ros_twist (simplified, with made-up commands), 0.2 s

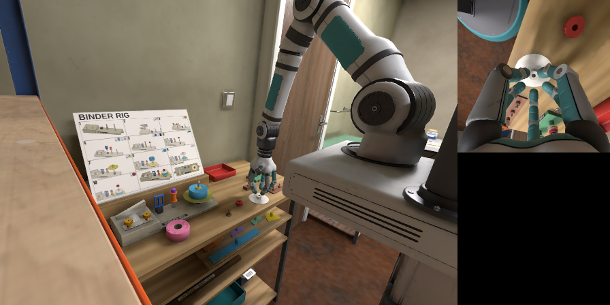R 432 -90 47, 0 0 -100, 89 -46 0, 33, tips 0 -24 147, 23 -8 147, 14 20 147, -14 20 147, -23 -7 147. Base. Camera -32 563 458, 68 -66 -31, -68 -73 7

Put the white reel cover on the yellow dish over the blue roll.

twist: {linear: {x: 0.000, y: 0.000, z: -0.068}, angular: {x: 0.00, y: 0.00, z: 0.00}}
gripper: {position: 0.033}
thumb: {thumb_x: 0.000, thumb_y: 0.006, thumb_z: 0.000}
index: {index_x: -0.006, index_y: 0.003, index_z: 0.000}
middle: {middle_x: -0.003, middle_y: -0.006, middle_z: 0.000}
ring: {ring_x: 0.003, ring_y: -0.006, ring_z: 0.000}
little: {little_x: 0.006, little_y: 0.000, little_z: 0.000}
cmd_vel: {linear: {x: 0.000, y: 0.000}, angular: {z: 0.00}}
